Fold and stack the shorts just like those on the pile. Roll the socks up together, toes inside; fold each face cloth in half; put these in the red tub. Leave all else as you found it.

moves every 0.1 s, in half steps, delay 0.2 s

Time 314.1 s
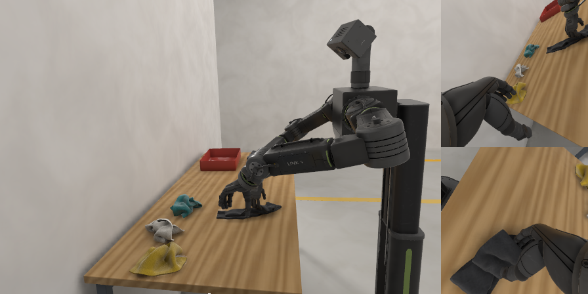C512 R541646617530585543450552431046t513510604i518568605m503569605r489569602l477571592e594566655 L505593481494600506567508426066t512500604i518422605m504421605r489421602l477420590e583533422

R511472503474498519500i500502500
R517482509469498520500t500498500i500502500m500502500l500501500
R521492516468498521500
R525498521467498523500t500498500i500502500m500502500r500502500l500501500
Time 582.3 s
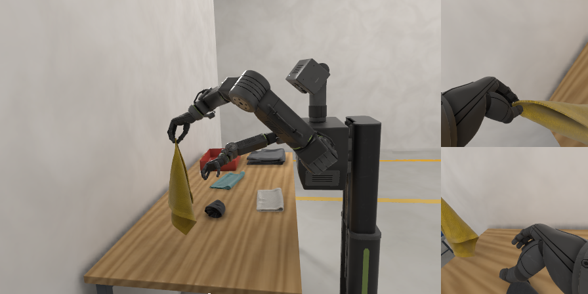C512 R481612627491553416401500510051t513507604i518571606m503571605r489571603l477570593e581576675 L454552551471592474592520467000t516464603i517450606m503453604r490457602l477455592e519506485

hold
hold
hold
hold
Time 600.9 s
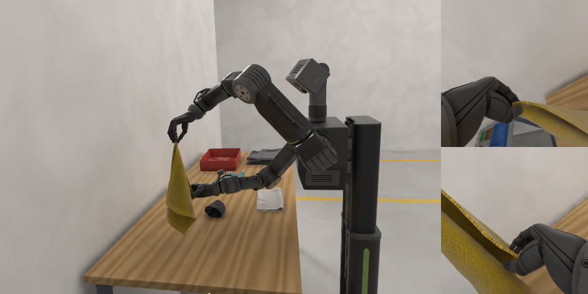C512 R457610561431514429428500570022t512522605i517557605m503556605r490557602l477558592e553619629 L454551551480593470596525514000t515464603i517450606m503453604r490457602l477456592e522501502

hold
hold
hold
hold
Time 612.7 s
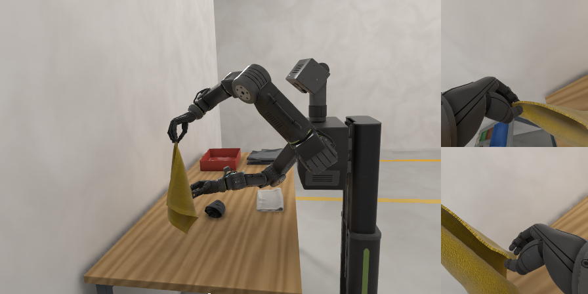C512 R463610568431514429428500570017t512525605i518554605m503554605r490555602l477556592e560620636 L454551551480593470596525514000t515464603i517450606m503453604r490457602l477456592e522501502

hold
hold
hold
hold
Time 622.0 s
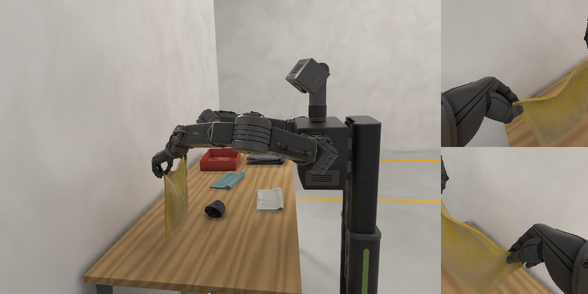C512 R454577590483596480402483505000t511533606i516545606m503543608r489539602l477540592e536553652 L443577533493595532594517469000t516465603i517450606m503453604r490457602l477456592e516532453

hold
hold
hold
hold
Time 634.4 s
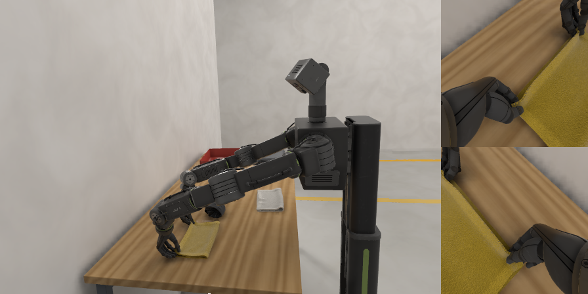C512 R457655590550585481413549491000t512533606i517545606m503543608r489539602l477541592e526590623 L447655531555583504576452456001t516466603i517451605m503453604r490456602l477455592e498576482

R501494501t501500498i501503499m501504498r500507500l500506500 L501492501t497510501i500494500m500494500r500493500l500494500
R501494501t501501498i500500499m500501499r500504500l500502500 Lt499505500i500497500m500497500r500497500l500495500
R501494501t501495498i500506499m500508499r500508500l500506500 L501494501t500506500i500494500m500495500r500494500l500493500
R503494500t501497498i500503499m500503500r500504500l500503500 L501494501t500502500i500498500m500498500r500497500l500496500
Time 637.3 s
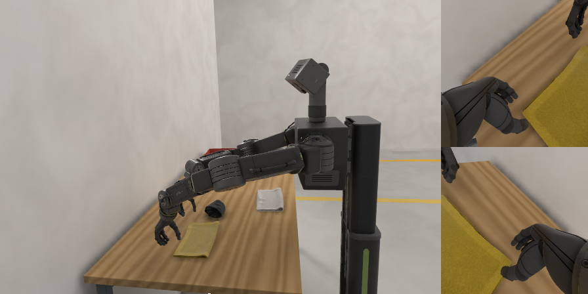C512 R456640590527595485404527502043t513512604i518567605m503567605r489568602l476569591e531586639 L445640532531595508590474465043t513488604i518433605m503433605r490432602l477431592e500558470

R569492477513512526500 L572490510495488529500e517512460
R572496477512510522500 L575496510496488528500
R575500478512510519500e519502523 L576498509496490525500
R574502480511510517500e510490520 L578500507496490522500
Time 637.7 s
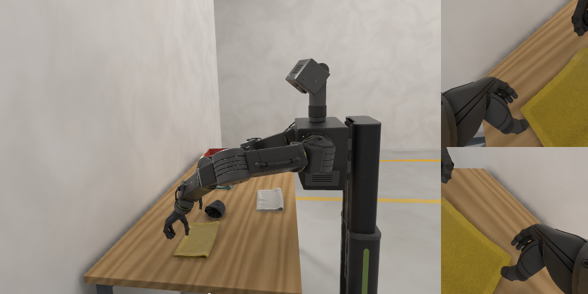C512 R464637587511599491401512510043t513512604i518567605m503567605r489568602l476570591e536587645 L454637533514599506595488472043t513489604i518432605m503433605r490432602l477430592e503557463

R576506482509508516500e505484517 L576504506496490520500
R574506483508508514500e502484511 L575506504495492518500
R569508483508506512500e498480510 L571506506496494517500
R560506485507506510500e493480501 L564506504497494514500
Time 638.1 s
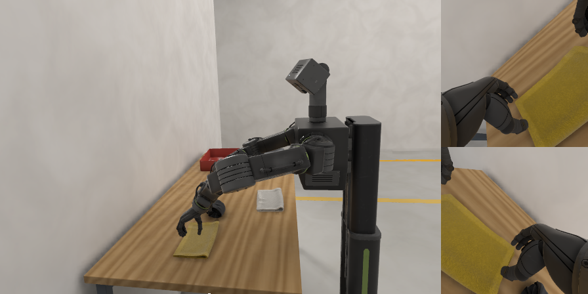C512 R475638585500600497401501515043t513512604i518567605m503567605r489568602l476570591e538585648 L466638534502600504597499477043t513489604i518432605m503433605r490432602l477430592e505560460

R547506489505504509500e490478498 L552506504498496510500
R537506493e492484497 L540506502498496507500
R524504497503502503500e493486498
hold
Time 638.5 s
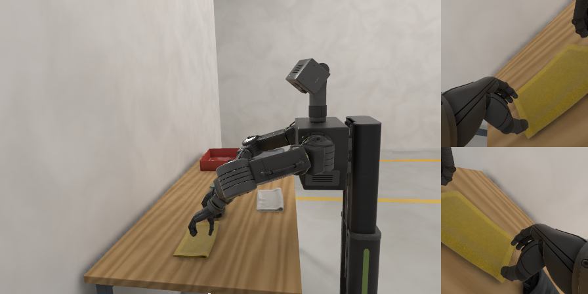C512 R484639582494600500402494518043t513512604i518567605m503567605r489568602l476570591e537582648 L475639534494600502598506480043t513489604i518432605m503433605r490432602l477430592e505563460

R507500499 L506498500
hold
L503498500
hold
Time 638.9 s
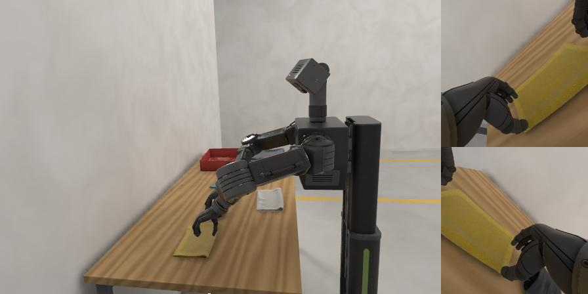C512 R486639582493600501402493519043t513512604i518567605m503567605r489568602l476570591e536581648 L477639534493600502598507481043t513489604i518432605m503433605r490432602l477430592e505563461

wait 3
R501500499
hold
hold
R500498500
hold
hold
R501502499l501499500 L503504500i500501500r500501500l500501500
R500508497500498503500t500501500r500498500l501498500e494494497 L503510500500500503500t500499500i499500500r500502500
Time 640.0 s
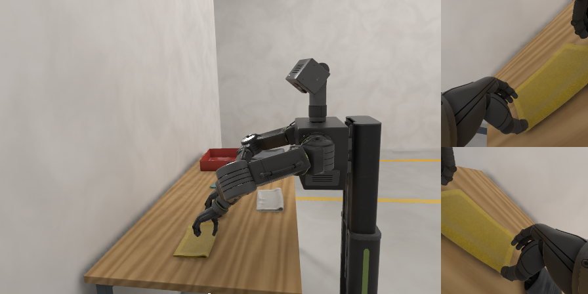C512 R486639582493600501402493519043t513512604i518567605m503567605r489568602l476570591e536582648 L477639534493600502598507481043t513489604i518432605m503433605r490432602l477430592e505563461

R499516496t500505500i499497500m500499500e490492493 L503516500t500495500i500503500m500501500l500502500
R497522494501498504500t500502500i500498500m500498500l500497500e489494491 L501522499500498506500t500498500i500502500m500502500r500502500l500500499
R496530496503498506500t500503500i500498500m500499500r500498500e492504488 L501530499501498507500t500497500m500501500r500502500l500503500
R496536496501498507500t500507500i500496500m500497500r500497500l500497500e496514487 L501536499501496507500t500493499i500504500m500502500r500503500l500504500
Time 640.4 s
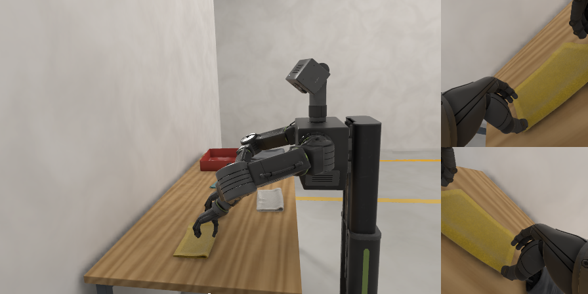C512 R485641581492600501402492518039t513514604i518566605m503566605r489566602l477568591e535581647 L477641534492600501598508481039t513486604i518434605m503433605r490434602l477432592e505565461

R496540496501498507500t500499500i500499500m500499500r500497500e499522487 L503540500501496507500t500498500i500503500m500503500r500503500
R499542496501498507500t500504500i500497500m500498500e500524489 L503542500501496507500t500497500m500502500
R500542497501498507500t500499500i500499500m500498500e502524490 L503544500501498507500t500502500
R501542499t500504500i500498500m500499500r500499500 L503542500t500498500i500502500
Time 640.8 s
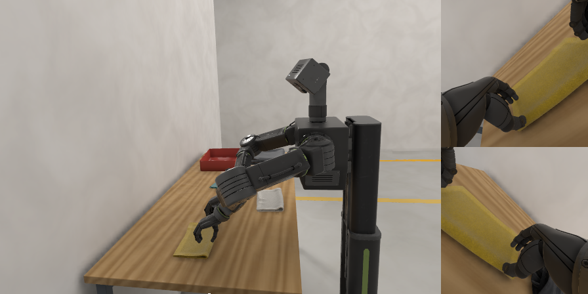C512 R484647581489599502402488517035t513516604i518563605m503564605r489563602l477565591e534583645 L477647534488599502598512483033t513482604i518437605m503436605r490437602l477435592e504570463

R503538500t500499500i500499500m500498500 L503540500t500501500i500501500m500502500
R503534500m500499500 L501534501
R503528500 L501528501i500499500
R503520500i500501500 L501520501
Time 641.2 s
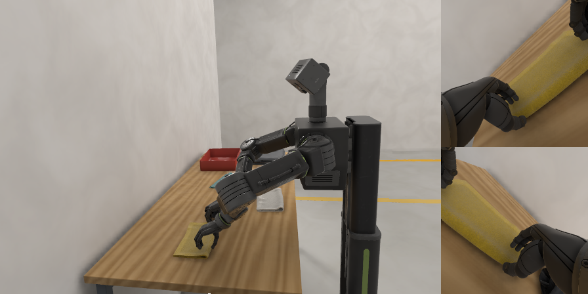C512 R484654580487599502402486516032t513518604i518562605m503562605r489563602l477565591e535587644 L477654534486599502598514484032t513483604i518439605m503438605r490437602l477436592e504574464

R503512500 L503512500
hold
hold
hold
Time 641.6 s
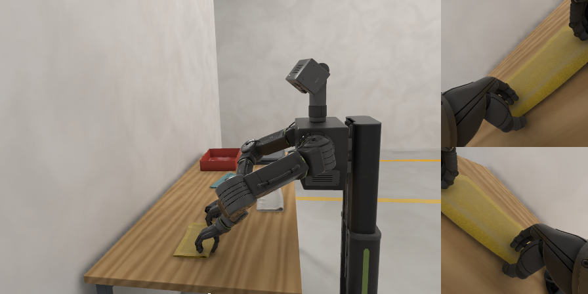C512 R484656580487599502402486516033t513517604i518562605m503562605r489563602l477565591e535589643 L477657534486599502598514483033t513483604i518438605m503438605r490437602l477436592e504576465

hold
R501500501
L501500499
R501502501 L501502499
hold
R501502499 L501502501
R501502499t500502500i500498500m500498500r500498500l500498500 L501502501t500499500i500502500m500501500r500502500l499501500
R500502500t500504500m500499500r500494500l500494500 L500502500t500497500r500506500l499506500
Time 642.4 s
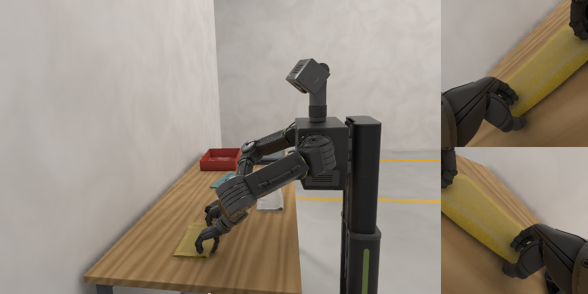C512 R484657581486599502402486516033t513517604i518562605m503562605r489563602l477565591e535589643 L476657534486599502598514484033t513483604i518438605m503438605r490437602l477436592e504576465

R499502501t500502500m500498500r500498500l500497500 L499502501t500499500m500501500r500502500l500501500
Rt500502500m500499500r500495500l500495500 Lt500499500r500505500l500505500
R497500500t500507499i500496500m500497500l500496500 L499500501t500494499i500504499m500501500
R497500500t501513497i500493499m500496499r500496500 L497500500t501489498i500506499m500503500l500504500
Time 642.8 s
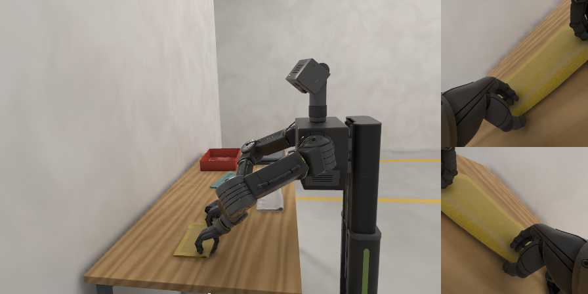C512 R484657581486599502402486516029t513519604i518561605m503561605r489559602l477561591e535589643 L476657534486599502598514484030t513482604i518439605m503439605r490441602l477439592e504577465

R496500501t501514496i500492498m500495499l500497500 L496500501r500502500
Rt501511497i500492498m500495499r500497500l500497500 Lt501489498i500507499m500503500r500502500l500502500
R499498501 L497500500t501491498i500506499m500504499r500503500l500503500
R499500501m500497500r500497500l500498500 L497500500i500506499r500503500l500503500
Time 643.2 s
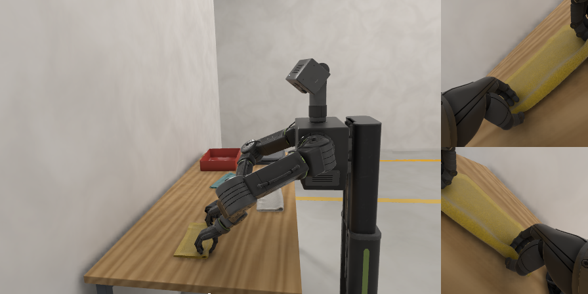C512 R483657581486599502402486516012t514531602i518555604m503557604r489555602l477556591e535589643 L475657534486599502598514483018t513473603i518443605m503442605r490444602l477442592e504577465

R496500501t500504500i499496500m500497500l500498500 L496500501t500494498i499505499m500504499r500503500l500504500
R496500501t500504499r500498500l500498500 Lt500495499i499505499m500504500r500503500
R496500501t500505499i500495500m500497500r500498500l500497500 L496500501
Rt500506498i500495499m500497500r500497500l500497500 Lt501496499r500502500l500502500
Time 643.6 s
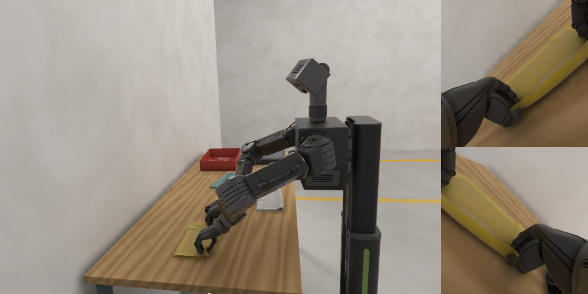C512 R482657581486599502402486516007t514533602i517552604m503553604r489552602l477554591e535589643 L475657534486599502598514483007t513467601i517448604m503446604r490448602l477446592e504576465

R497500503i500495498l500497500 L497502500t501495499i500504500m501503500r500502500l500502500
R497500503t500507498i500495498m500497499r500497500l500497500 L497502500r500502500l500502500
R496500501 L497500500i500505499r500502500l500502500
Ri500495499 L497500503t501494498i500505498m500503499r500503500l500503500
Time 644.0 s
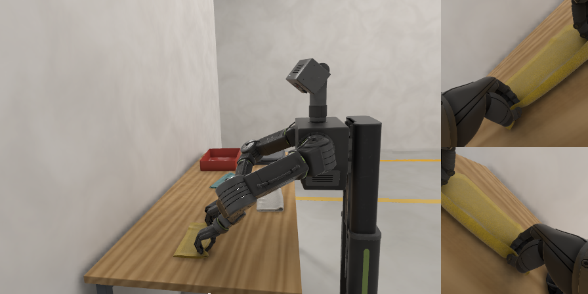C512 R482657581486599502402486516004t514534602i517550604m503551604r490549602l477550591e535589643 L474657534486599502598514483004t513466602i517450604m503448604r490450602l477449592e504576466

R496500501 Lt501493498
Rm500497500 L499502501i500505499
Rt500508497i500494498r500499500
Rl500499500 L500500500m500503500r500501500
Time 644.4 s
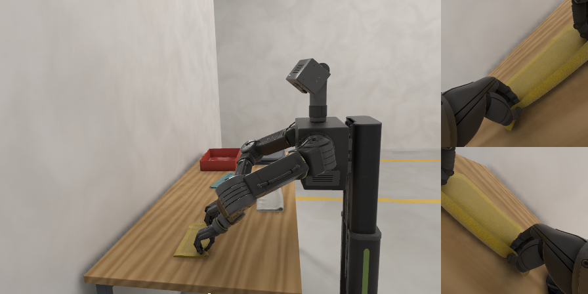C512 R481657581486599502402486516004t514534602i518550605m503551604r490547602l477549591e535589643 L473657535486599502598514484002t513465602i517451604m504450604r490453602l477452592e504576466

Rm501497499 Lt501493497i500506498l500501500
Ri499494498r500499500 Lr500502500
Lt501492497i500506498m500503499l500502500
Rm500497499
hold
Li499506498
Rt500509497
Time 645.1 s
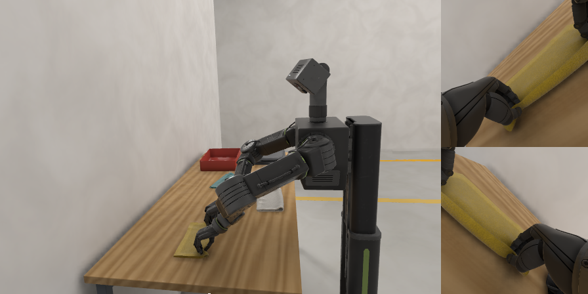C512 R481657581486599502402486516003t514534603i517550605m503550605r490546602l477548591e535589643 L473657535486599502598514484001t513465602i517452605m504451604r490455602l477454592e504576466

hold
R499494501 L499494501
R496484501i500493498m500496499l500499500 L496486501
R490472504500498500500r500499500 L490474504500498500500i500507498m500503499r500501500
R486462505 L484462504
R481450506t500509497 L480450505
R477442508501498501500r500499500l500499500 L476442506500498500500t501491497r500501500
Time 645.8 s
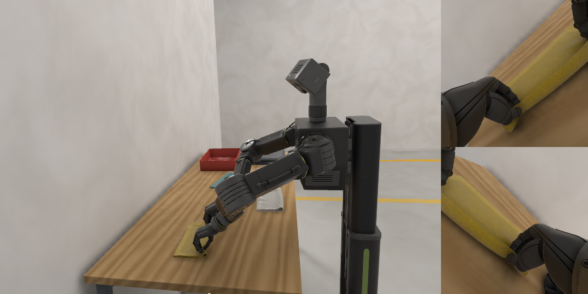C512 R479654581487599502402486516003t514534603i518549605m503550605r489545602l477547591e535587643 L472654535486599502598514484001t513466602i518452605m503452605r490455602l477454592e504575465

R470436509500498503500e490460507 L470438506501498501500m500503499l500501500e493460501
R467436509501498504500t500510496 L466436507500498503500
R464436508500498506500m500496498 L464436508501498504500
R463438507501500507500i500492497 L463438510501500507500t501490497
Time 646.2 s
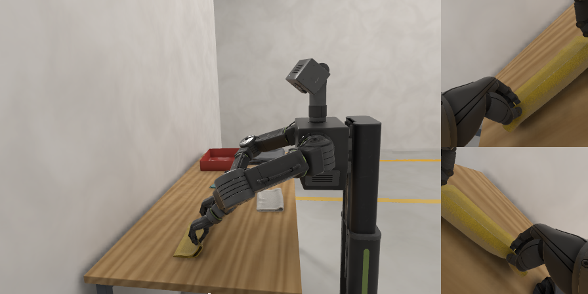C512 R475645583486599502402485515003t514534603i518549605m503550605r489544602l477546591e533581645 L467645536486599502598515485001t513465603i518452605m503452605r490456602l477455592e503569465

R461440508501500507500 L461440508501500507500
R460440510501500507500 L460440510501500507500i499508498r500501500
R460442513501500507500e492468500 L460440513501500507500t501490496m500504499l500501500
R460440515501500507500e493468501 L460442515501500507500i499509497
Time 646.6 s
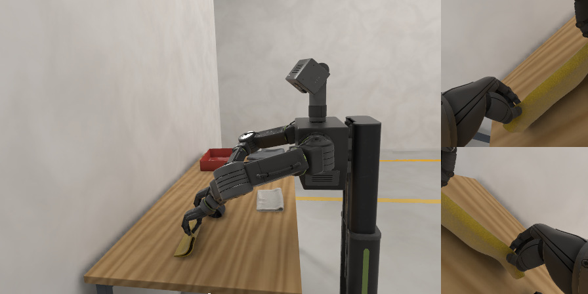C512 R468636584482598503403482514003t514534603i518549605m503550605r489544602l477546591e532577645 L461636537482598503597518485001t513465603i518451605m503452605r490456602l477455592e503564465

R460442518501500507500e494466503 L461442517501500507500t501489496m500505499r500501500
R460442521501500507500 L461442520501500507500i500509497r500501500l500501500
R460444521501500507500e497478503 L462442521501500507500e492470521
R459444524501500507500e497472503 L461444522501500507500r500501500l500501500e491470522
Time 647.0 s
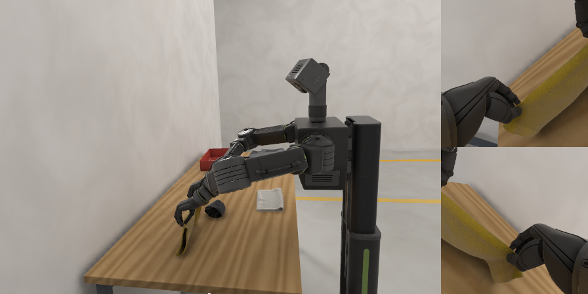C512 R461627586479598503403478514002t514535603i518549605m503550605r489544602l477546591e532571646 L454627540479598503597521486000t513465603i517452606m503453606r490457603l477456592e502560466

R458446525501500507500 L461446525501500507500i499510497m501505498r500501500
R459446527 L462446527t501488496l500501500
R458448528501500507500 L461450528500500506500t501488495r500501500
R458450531 L459450529501500507500t501487495i499510496l500501500
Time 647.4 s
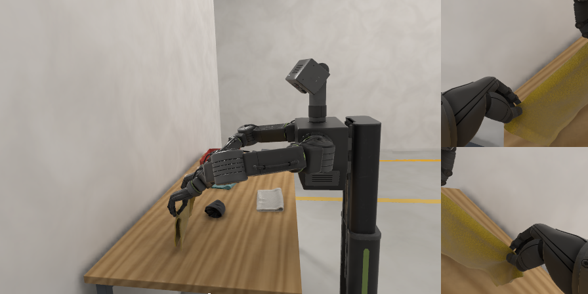C512 R455618590476597504404475514002t514535603i518549605m503550605r489544602l477546591e531567647 L447618543476597504596524486000t513466604i518452606m503453606r490458603l477457592e501555469

R456452532501500507500 L458452531501500507500m500505498r500501500
R458454534501500507500 L458454534501500507500
R459458538501500507500 L459456538501500507500
R459458541501500507500 L460460542501500507500e488484549
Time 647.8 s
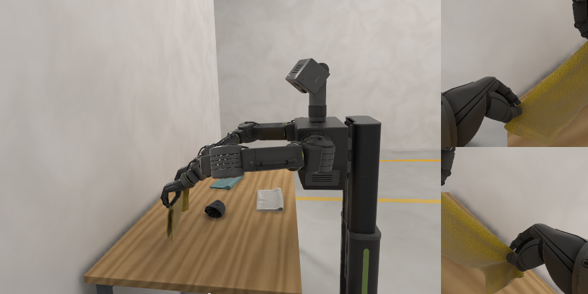C512 R447611595473596504405472514002t514535603i518549605m503550605r489544602l477546591e531564647 L440611548473596504595527486000t513465604i517452606m503453606r490459603l477458592e499553474

R460460545501500507500 L460462545502500509500
R461464549501500507500i499492498e503482503 L461464547502500509500e494492538
R465470548501500507500 L466468545501500507500e491494552
R471474543501500507500 L470474541501500507500
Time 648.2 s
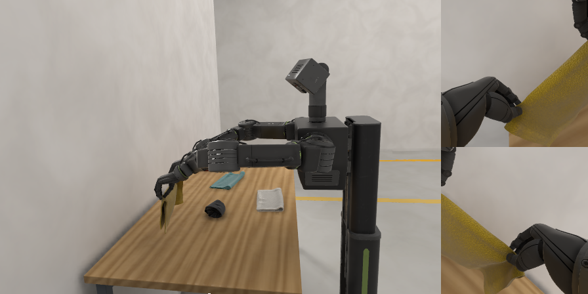C512 R440605602470595505406469514002t514535603i518549605m503550605r489544602l477546591e532562648 L434605555469595505594531486000t513465604i517452606m503453606r490459603l477458592e497551481

R476478533m501495498r500499500 L476480533
R482484525i499492497 L485484525
R489490515500500503500l500499500 L492490515
hold
